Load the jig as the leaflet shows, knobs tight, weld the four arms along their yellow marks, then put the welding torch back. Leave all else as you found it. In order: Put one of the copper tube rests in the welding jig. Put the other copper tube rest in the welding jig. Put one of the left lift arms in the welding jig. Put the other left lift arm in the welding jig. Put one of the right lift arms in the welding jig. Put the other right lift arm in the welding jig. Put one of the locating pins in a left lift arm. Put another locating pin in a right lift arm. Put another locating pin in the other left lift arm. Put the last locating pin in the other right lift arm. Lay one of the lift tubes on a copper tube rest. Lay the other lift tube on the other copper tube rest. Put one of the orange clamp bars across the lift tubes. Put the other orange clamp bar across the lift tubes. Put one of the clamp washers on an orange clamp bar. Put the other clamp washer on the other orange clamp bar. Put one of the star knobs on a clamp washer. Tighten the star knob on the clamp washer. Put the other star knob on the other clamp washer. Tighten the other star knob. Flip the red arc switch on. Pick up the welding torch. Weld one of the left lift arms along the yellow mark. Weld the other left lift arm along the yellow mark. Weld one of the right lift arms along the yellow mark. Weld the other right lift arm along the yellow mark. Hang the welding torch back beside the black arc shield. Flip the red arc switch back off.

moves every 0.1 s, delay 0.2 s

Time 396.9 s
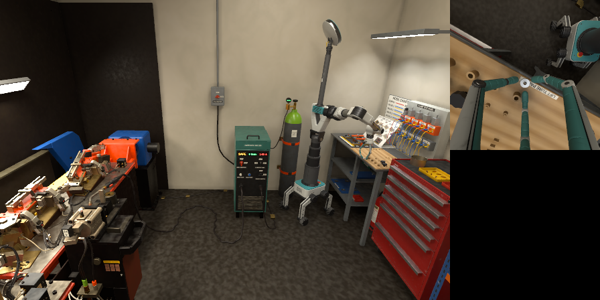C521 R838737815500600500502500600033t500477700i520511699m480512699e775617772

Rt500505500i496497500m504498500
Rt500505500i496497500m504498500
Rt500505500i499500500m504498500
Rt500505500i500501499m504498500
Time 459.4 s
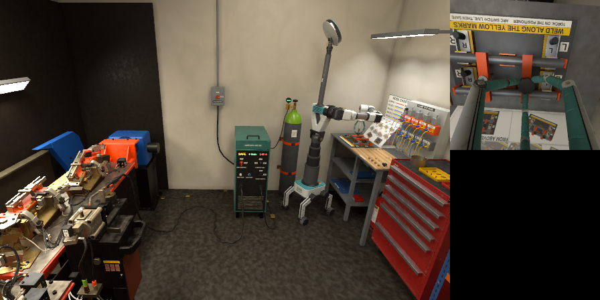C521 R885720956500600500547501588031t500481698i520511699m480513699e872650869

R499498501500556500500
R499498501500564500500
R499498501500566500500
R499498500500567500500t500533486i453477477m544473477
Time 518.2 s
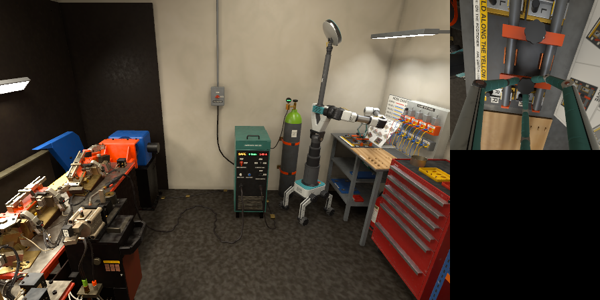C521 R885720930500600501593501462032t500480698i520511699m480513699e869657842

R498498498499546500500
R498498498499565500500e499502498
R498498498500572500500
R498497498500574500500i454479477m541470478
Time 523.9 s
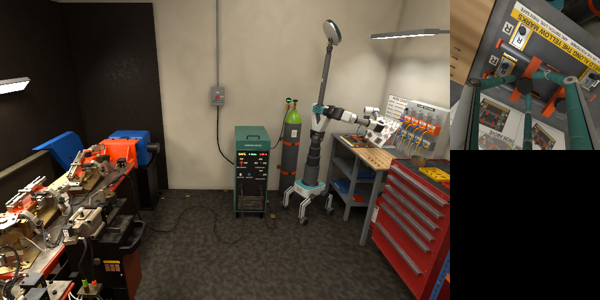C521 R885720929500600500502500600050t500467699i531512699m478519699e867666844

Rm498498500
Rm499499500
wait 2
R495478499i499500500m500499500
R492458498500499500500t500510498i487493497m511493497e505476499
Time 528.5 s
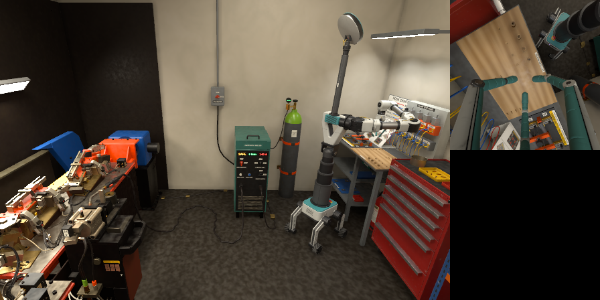C521 R853683821500600499444501583039t500474700i523513699m478513700e866633737

B458491530
B451489535
B445488539
B440486542
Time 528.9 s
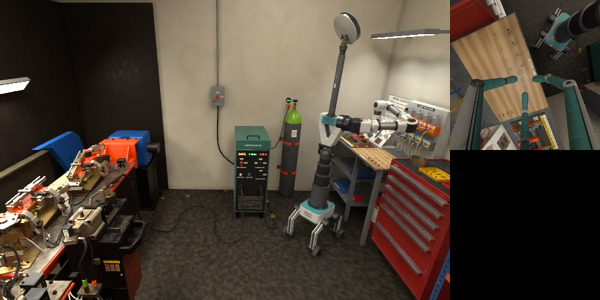C521 R841683817500600500437500578039t500474700i523513699m478513700e859633733

B436485545
B432484548
B430484550
B428483551
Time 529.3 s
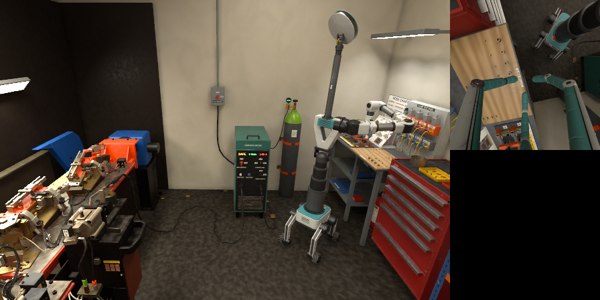C521 R820683810500600500428500569039t500474700i523513699m478513700e849633729

B427483552
B427483552
B429483551
B431483549
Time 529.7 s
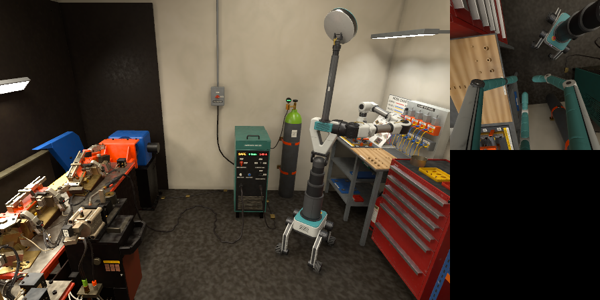C521 R798683798500600500418500557039t500474700i523513699m478513700e839633723

B435484547
B439486544
B443487540
B448489536
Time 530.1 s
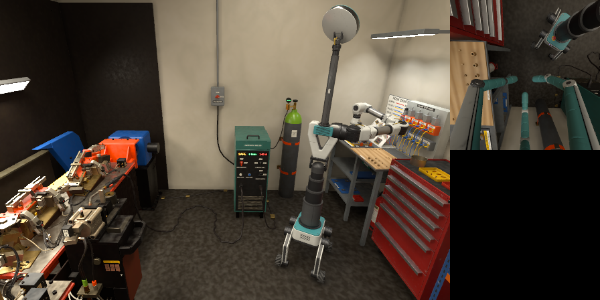C521 R780683785500600500411500546039t500474700i523513699m478513700e830633716

B455490532
B463492527
B470494521
B478496516
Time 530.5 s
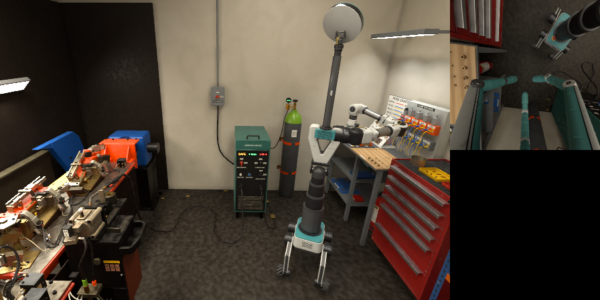C521 R768683774500600500407500537039t500474700i523513699m478513700e824633711

B486497510
hold
B498503502
B498509502
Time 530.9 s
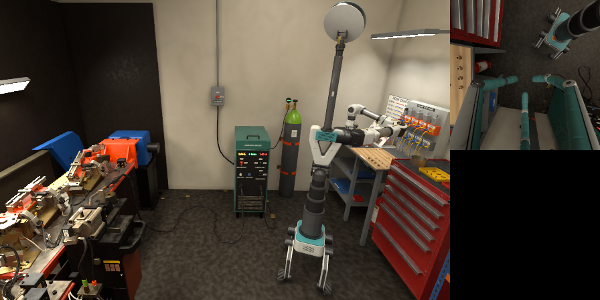C521 R764683770500600500406500534039t500474700i523513699m478513700e823633709

B495515504
B494522506
B492529508
B490535510
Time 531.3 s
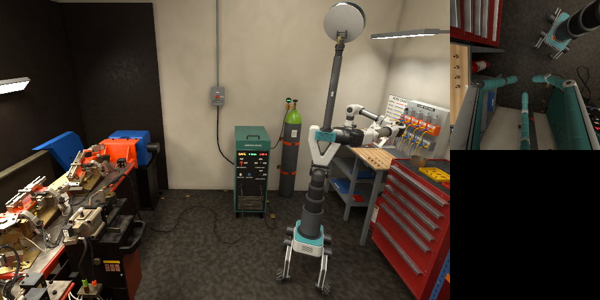C521 R758683771500600500406500533039t500474700i523513699m478513700e816633712

B487540511
B486545513
B485550514
B483554516
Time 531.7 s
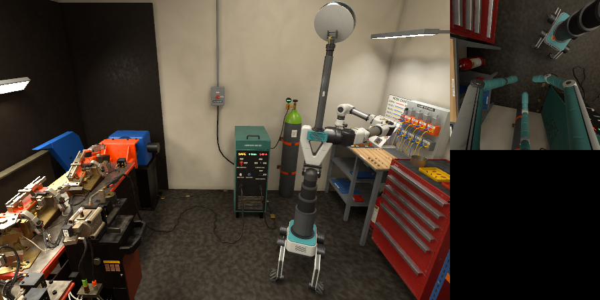C521 R738683775500600500405500530039t500474700i523513699m478513700e798633717

B481559517
B480563518
B480566518
B479569519
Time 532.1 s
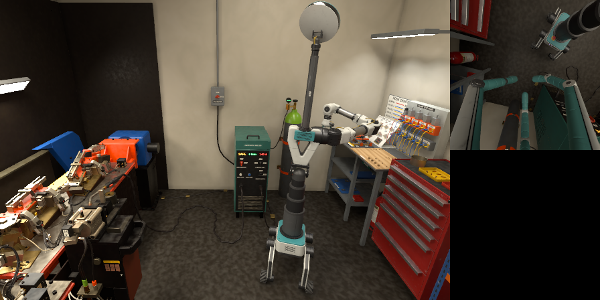C521 R709683778500600500403500525039t500474700i523513699m478513700e772633724

B478571520
B477572521
B477573521
B477573521
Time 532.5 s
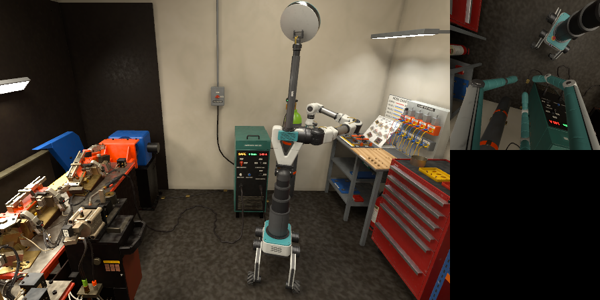C521 R673683781500600500402500520039t500474700i523513699m478513700e740633730

B477573521
B477572521
B478571520
B479569519
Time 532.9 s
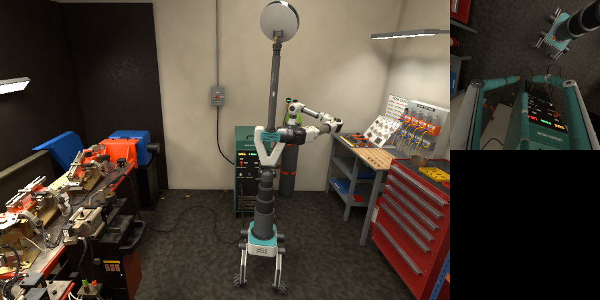C521 R636683782500600500401500514039t500474700i523513699m478513700e706633734

B479567519
B480563518
B481559517
B483555516
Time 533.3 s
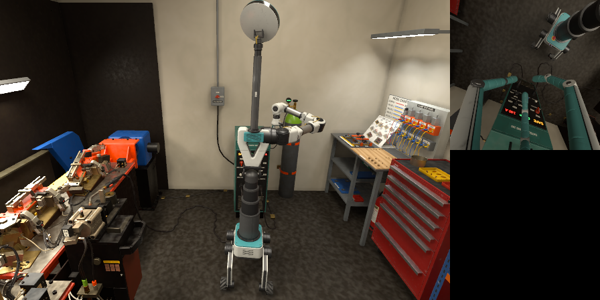C521 R602683780500600500400500508039t500474700i523513699m478513700e674633736

B484551515
B486546513
B488541511
B490535510
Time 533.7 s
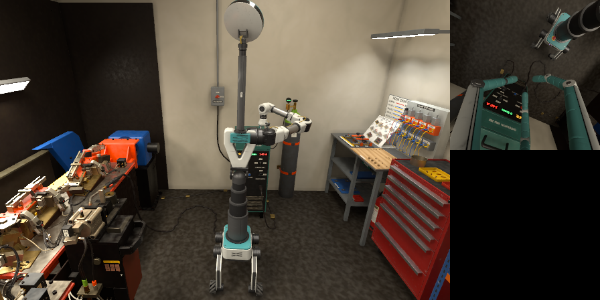C521 R575683777500600500400500504039t500474700i523513699m478513700e650633736

B491529508
B493522506
B495516505
B497510503
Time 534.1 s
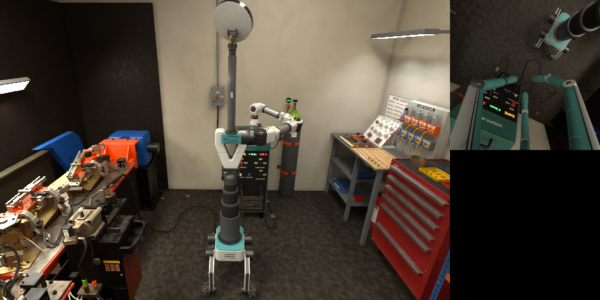C521 R560683775500600500400500502039t500474700i523513699m478513700e636633736

hold
hold
hold
hold
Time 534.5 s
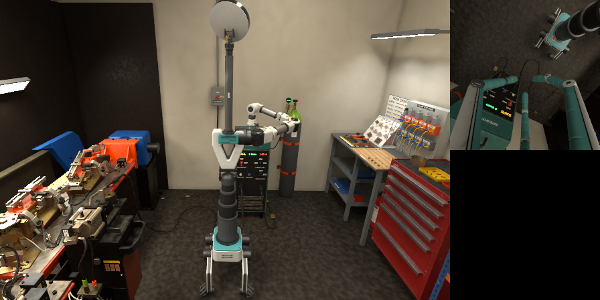C521 R557683775500600500400500501039t500474700i523513699m478513700e633633735

hold
hold
hold
R496500499500500501500
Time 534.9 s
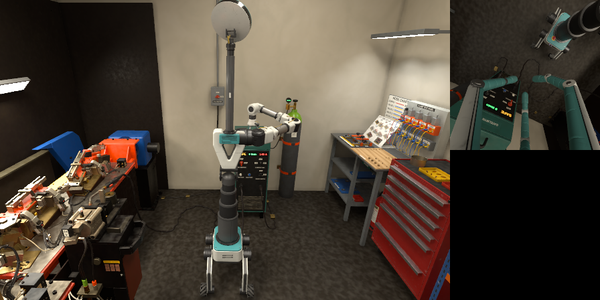C521 R558683775500600500400500501039t500474700i523513699m478513700e633633736

R493503500499500503500
R486508500498500505500
R479513501496500508500
R471517502495500512500e500510501
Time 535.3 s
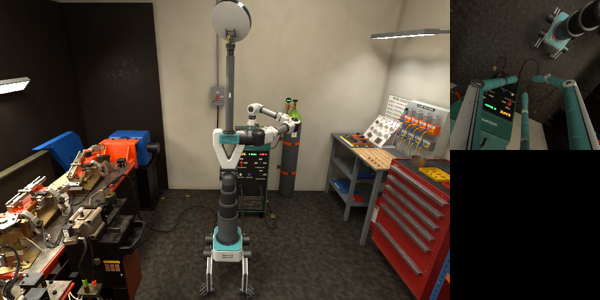C521 R556684775498600499400498501039t500474700i523513699m478513700e633634736

R464521503494500516500e501513500
R458524504493501519500e501516500
R452527505492502522500e499522502
R447530507491505524500e496525504
